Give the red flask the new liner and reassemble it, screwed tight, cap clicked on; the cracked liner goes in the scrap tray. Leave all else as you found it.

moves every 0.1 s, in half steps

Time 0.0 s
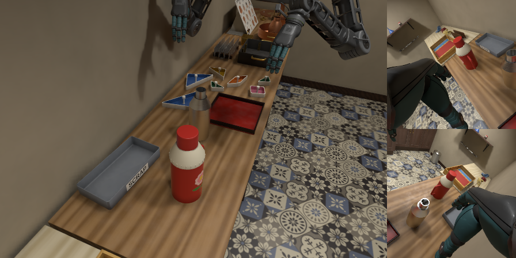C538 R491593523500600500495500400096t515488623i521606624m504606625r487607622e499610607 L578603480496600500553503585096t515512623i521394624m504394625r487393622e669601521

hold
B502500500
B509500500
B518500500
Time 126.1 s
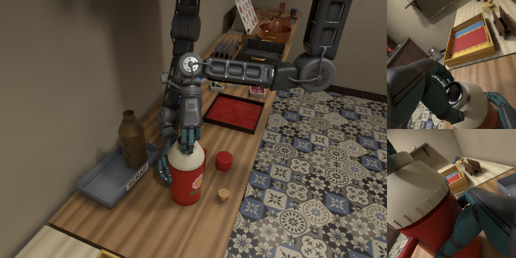C538 R490673411562549438429500430096t515486622i521603625m504600626r488596622e496584513 L499635407500600500492500600068t515494624i524411625m506411626r490460566e588585428

Lt500495500i500505500
Lt500495500i500505500m500505500
Lt500495500i500505500m500505500
Rt498547501i499468504m501479499 Lt500492500i499504500m500504499
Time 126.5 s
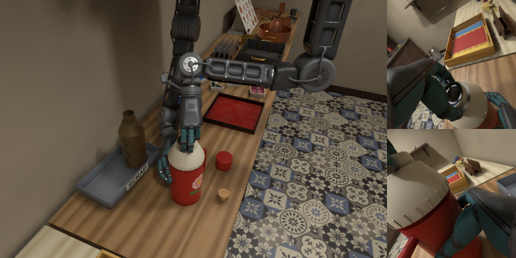C538 R490673411562549438429500430096t515486622i521603625m504600626r488596622e496584513 L499635407500600500492500600057t515489624i524417625m506417626r490460566e588585428

Lt501477496i499511499m500511497r500499498
Lt503462490i498519497m500518495r500500497
Lr500500497
L500500500500520500500t502468492r500500497
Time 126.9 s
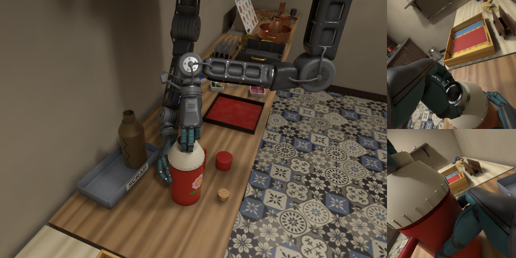C538 R490673411561549438429500430096t515486622i521603625m505600626r488596622e496584513 L499635407500600500493500600052t516485624i524418625m506418625r490460562e588585428

L500500500500550500500t501475495i499515498m500514497r500500497e543488453
L502502499500580500500t501482497i499511499m500511498r500500497
L502502499500600500500t500487498i499508499m500508499r500499497
L502502499500610500500t500491499i499506500m500506500r500499497e572448395
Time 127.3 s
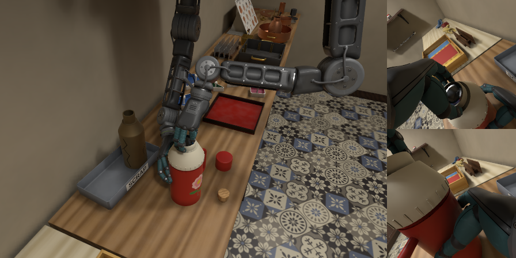C538 R490673411561549438429500430096t515486622i521603625m505600626r488596622e496584513 L499635407500600500552500586053t515486624i524418625m506418625r490459559e600580415

L502502499500614500500t500493500i499505500m501505500
L502502499500614500500t500494500m501504500r500499499
L501504502502612499500t500491499m501505499
L501504502502604499500t501486498i500508499m500507498
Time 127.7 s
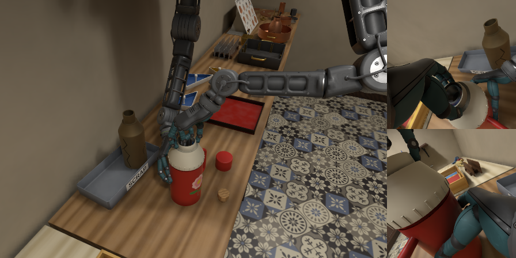C538 R490673411561549438429500430096t515486622i521603625m505600626r488596622e496584513 L499635407500600499598500521054t515488624i523419625m506418625r490458557e608566392

L502504499502596499500t502482497i500509499m500509498r500499499
L502502499502588499500
L502502499499578498500t502483498
L500502500499572498500t501485498i499508499m500508499e443444445
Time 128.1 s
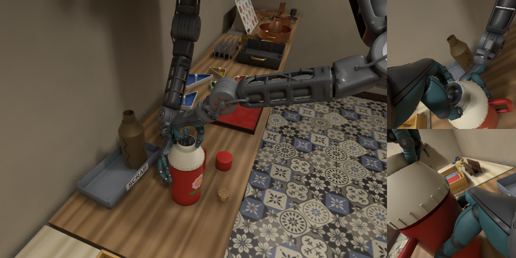C538 R490673411561549438429500430096t515486622i521603625m505600626r488596622e496584513 L499635407500600499592500461053t515487624i524419625m506419625r490457556e601552376

L499502498501572498500t500486499i499507500m500507500
L501502498501572498500t500487499i499506500m500506499
L500502500499574498500
L500502500499578498500t499488499
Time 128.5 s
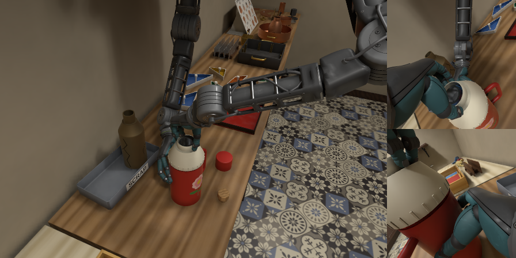C538 R490673411561549438429500430096t515486622i521603625m505600626r488596622e496584514 L499635407500600500560500420054t516487624i524418625m506418625r490457556e590546370

L501502502499592498500i499508499e428506503
L501504502499606498500t498487498m501507499
L499502502499614498500t498486498
L499502502499614498500e394500521
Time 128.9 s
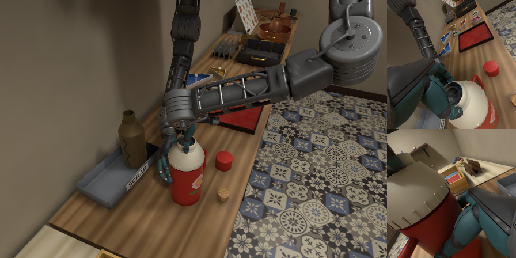C538 R490673411561549438429500430096t515486622i521603625m505600626r488596622e496584514 L499635407499600501489501401053t515487624i524419625m506418625r490457556e574547372

L499502502497614497500
L499502502497616497500
L499502502498616499500e410488533
L499502502498614499500
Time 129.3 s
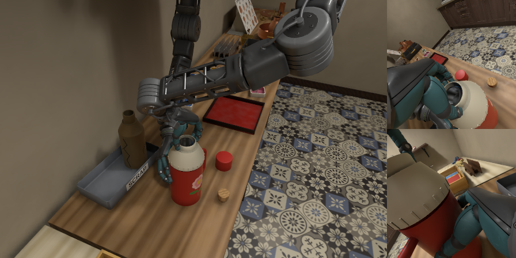C538 R490673411561549438429500430096t515486622i521603625m505600626r488596622e496584513 L499636407499600501420500440053t515487624i524419625m506418625r490457556e554545378

L499502502496600499500e434480525
L499502502496582499500
L501502502498550499500
hold
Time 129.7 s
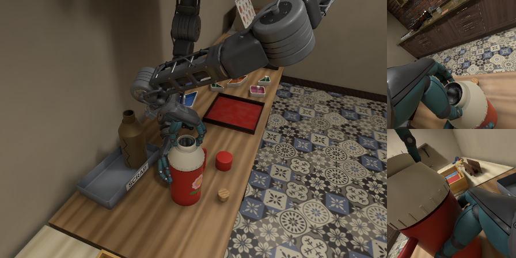C538 R490673411561549438429500430096t515486622i521603625m505600626r488596622e496584513 L499636407500600500401500485053t514487624i524419625m506418625r490457556e545542381

L501502502498504501500
Lt501486499
Lt501489499i499506500m500506500
L499502502500496500500t500496500i500502500m500502500
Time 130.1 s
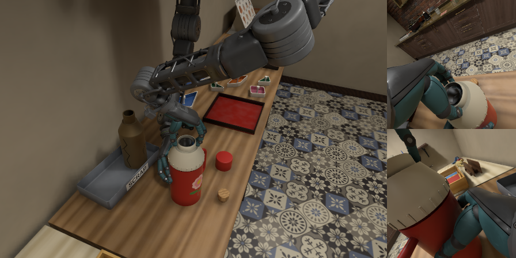C538 R490673411561549438429500430096t515486622i521603625m505600626r488596622e496584514 L499636407500600500401500485054t515487624i524419625m506418625r490457556e544542382

L499502502500494500500t500501500i500499500m500499500
Lt500503500i500497500m500497500
L501502502t500505500i500495500m500495500
Lt501507500i500493500m500492500r500502504
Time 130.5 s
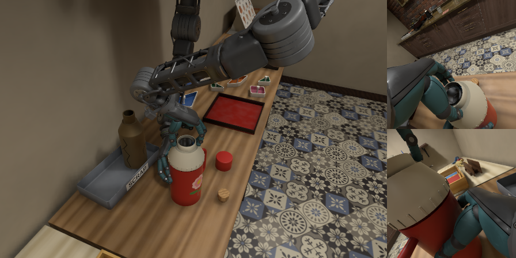C538 R490673411561549438429500430096t515486622i521603625m505600626r488596622e496584514 L499636407500600500402500483062t514491624i524414625m506415625r490457556e544542382

L501502502501496502500i500495500m500492500r500501505
L501502502501476502500t501503500r500501505e509500493
L500500500500450500500i499500500m500501500r500501505
Rt499547501i499467503m500479499r501493501 L501500498500420500500r500501505
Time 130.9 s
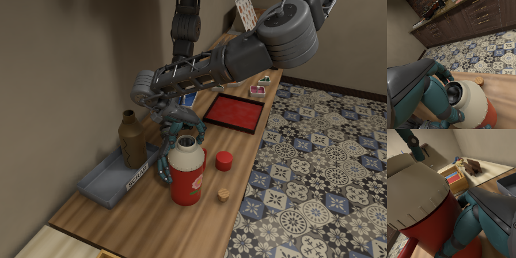C538 R490673411561549438429500430096t515486622i521603625m505600626r488596622e496584514 L499636408500600500409500459070t515496624i524411625m506410625r490459563e546543381

L502500499501398502500e561512473
L502500499501388502500
L500498500502388501500
L502500499502388501500e598508471
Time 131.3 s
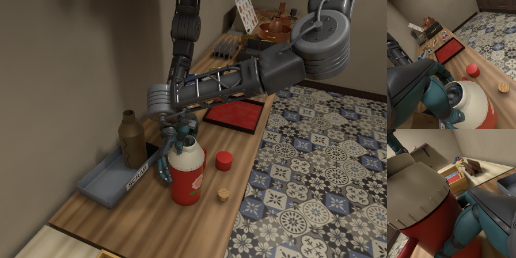C538 R490673411561549438429500430096t516486622i521603625m504600626r488596622e496584513 L499636408500600500465500406070t515496624i523411625m506411625r490459566e561546375

L502500499501386502500
L502500499501386502500e602496478
L502500499501388504500
L500500500501400504500
